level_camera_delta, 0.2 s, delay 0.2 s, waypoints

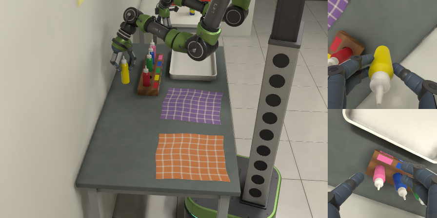R -2 836 1940, 0 100 0, 44 0 -90, 60, tips 0 -39 146, 12 38 147, -12 38 146. L -179 841 1539, 4 100 0, -88 3 -48, 27, tips 0 23 145, 12 -21 146, -12 -22 146. Base. Camera 1022, 0 57 82, 100 0 0

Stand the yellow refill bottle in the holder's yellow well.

R500500500500500500499t500500499i500500500m500499500 L557477603502494500486t500487496i500511497m500511497 B500500500
